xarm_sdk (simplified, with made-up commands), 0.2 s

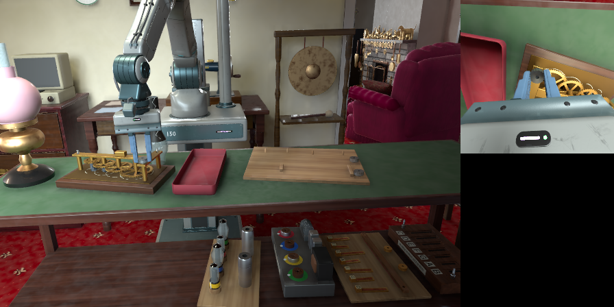R 564 -95 94, 0 0 -100, 12 -99 0, 23. Base. Camera 1424 98 398, -94 4 -33, 5 100 -3
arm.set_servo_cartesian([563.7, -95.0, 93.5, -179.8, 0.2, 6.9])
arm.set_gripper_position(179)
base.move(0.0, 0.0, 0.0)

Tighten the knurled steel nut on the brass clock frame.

arm.set_servo_cartesian([563.9, -95.9, 92.5, -180.3, 0.2, -4.7])
arm.set_gripper_position(1)
